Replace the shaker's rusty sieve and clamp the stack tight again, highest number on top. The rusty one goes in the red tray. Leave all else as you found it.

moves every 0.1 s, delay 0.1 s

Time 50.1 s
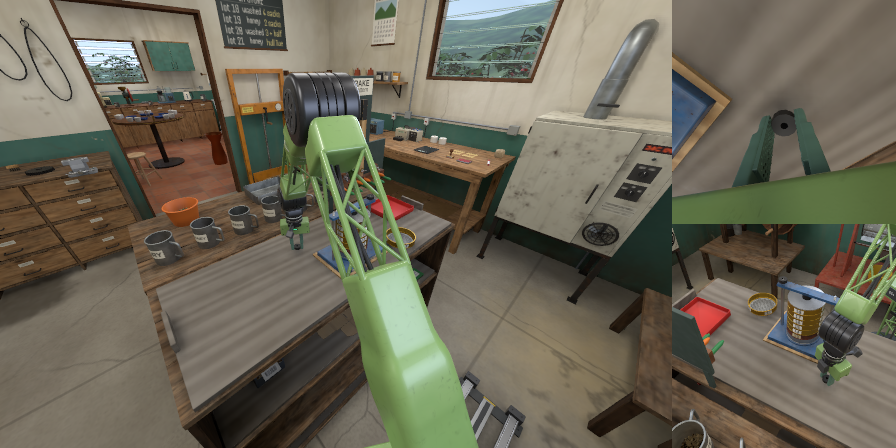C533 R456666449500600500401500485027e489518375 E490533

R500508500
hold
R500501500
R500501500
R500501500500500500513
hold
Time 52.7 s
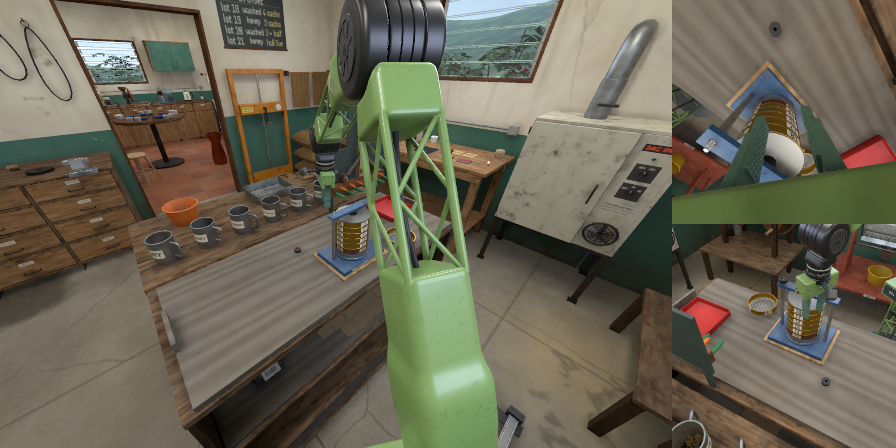C533 R491610454500600500492500600043e517494353 E490533

R534471505500537500500
R536474505500537500500
R539479506500537500500
R542486507500537500500
R542495507499537499500
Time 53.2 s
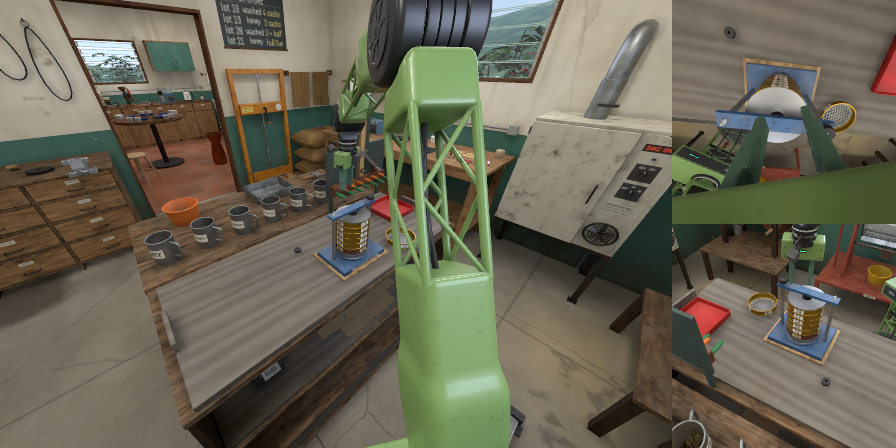C533 R511595457499600500560500580043e527491350 E490533

R540508507499536499500
R537517507500534500500
R526521505500525500500
R514520502500514499500
R505512501
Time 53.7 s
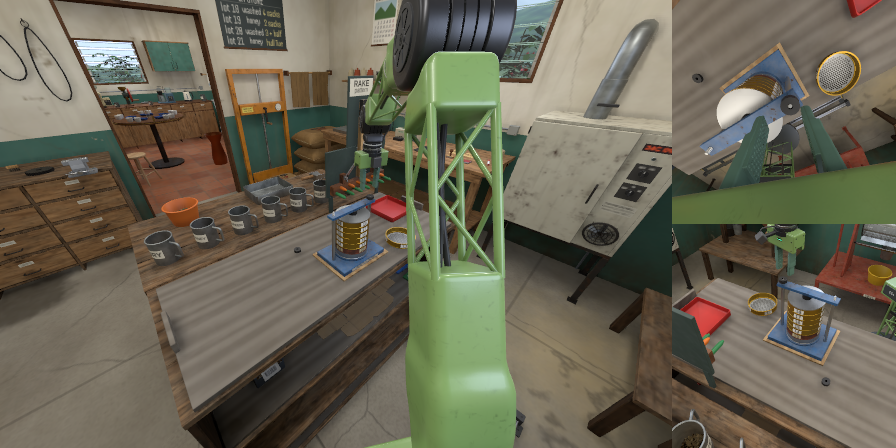C533 R529601460499600499594501535043e534493353 E490533

R501504500500501500500
hold
hold
R500508500
R500515500501500500500
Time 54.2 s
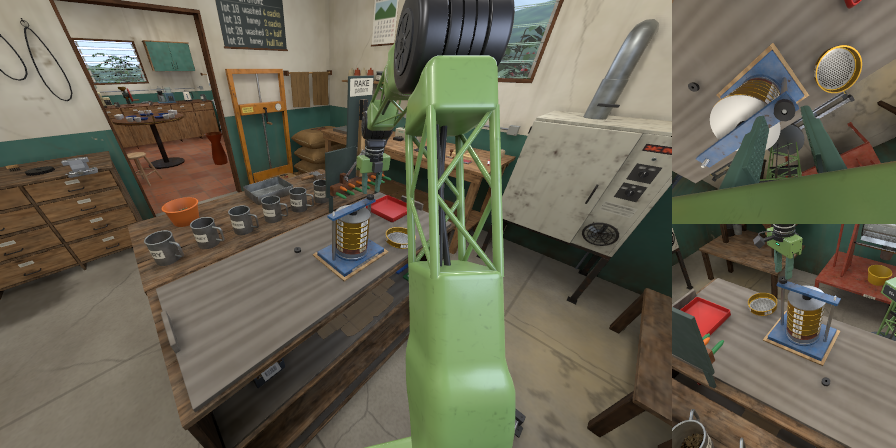C533 R531604460500600500595500531043e535494355 E490533

R500518500
R500515499
R500509500
hold
hold
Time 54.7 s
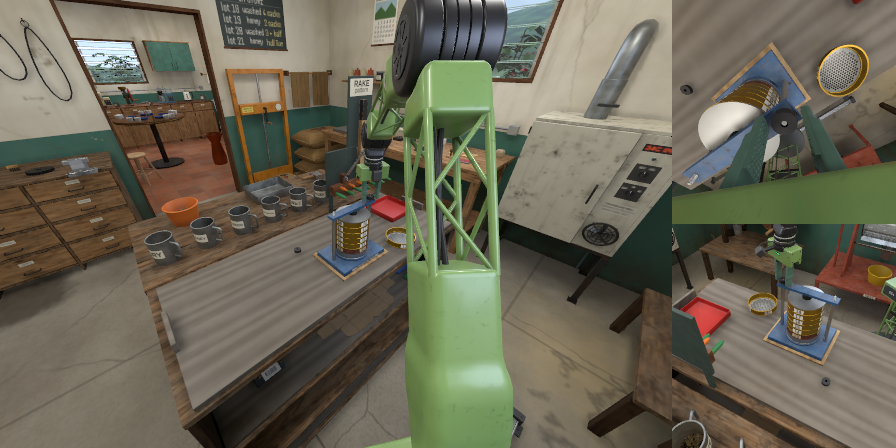C533 R531612460500600500595500531043e535495357 E490533

R500500500500500500460
R500500501500500500460
R500500500500500500460
hold
hold
